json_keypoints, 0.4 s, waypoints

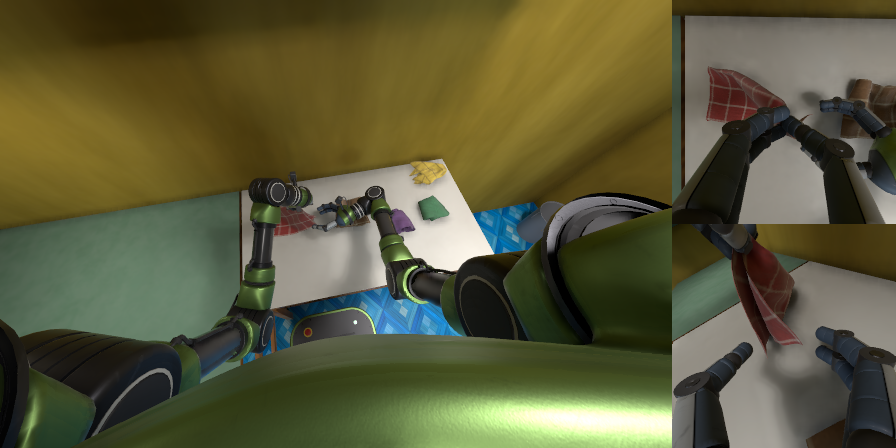R 525 -27 69, 28 87 -41, 88 -40 -24, 70, tips 0 -44 145, 12 43 147, -12 43 147. L 541 36 163, 38 5 -93, -3 -100 -7, 0, tips 0 6 145, 12 -2 148, -12 -3 147. Base. Head -11 63. Camera 96 -13 853, 44 -9 -89, -19 -98 0
{"right": {"points": [491.3, -130.9, 118.6, 485.4, -8.9, 80.0, 564.5, -44.7, 58.3], "thumb": [0.0, -43.9, 145.4], "index": [11.5, 42.5, 146.9], "middle": [-11.5, 42.9, 146.5]}, "left": {"points": [495.7, 30.1, 273.7, 540.5, 26.5, 161.9, 541.2, 46.4, 163.3], "thumb": [0.0, 6.5, 145.4], "index": [11.5, -2.5, 147.6], "middle": [-11.5, -3.4, 146.5]}, "base": [0.0, 0.0, 0.000], "head": [-0.192, 1.098]}

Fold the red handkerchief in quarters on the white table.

{"right": {"points": [495.7, -96.3, 109.8, 485.7, 26.1, 73.1, 566.7, -6.8, 51.7], "thumb": [0.0, -44.2, 145.4], "index": [11.5, 42.9, 146.9], "middle": [-11.5, 43.3, 146.5]}, "left": {"points": [495.6, 30.1, 273.7, 540.4, 26.4, 162.0, 541.1, 46.3, 163.4], "thumb": [0.0, -5.8, 139.5], "index": [11.5, 8.9, 142.1], "middle": [-11.5, 5.0, 142.1]}, "head": [-0.193, 1.098]}
